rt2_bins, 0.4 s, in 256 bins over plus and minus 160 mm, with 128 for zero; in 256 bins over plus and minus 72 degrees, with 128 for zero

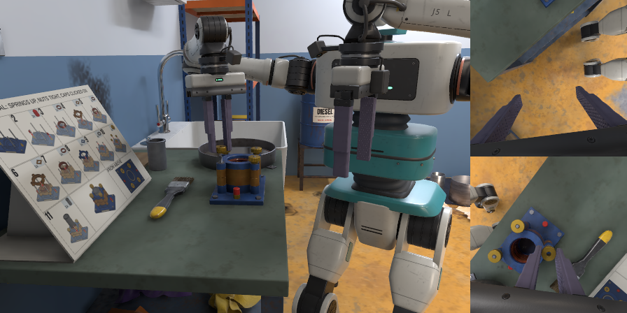R 426 -253 126, 4 8 -100, 87 -49 0, 27. L 443 65 144, 0 0 -100, -100 1 0, 106. Base. Camera 1064 267 331, -77 -58 -27, -59 80 -2

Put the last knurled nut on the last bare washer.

0 128 128 122 128 128 128 255 128 128 128 128 128 128 44 128 128 128
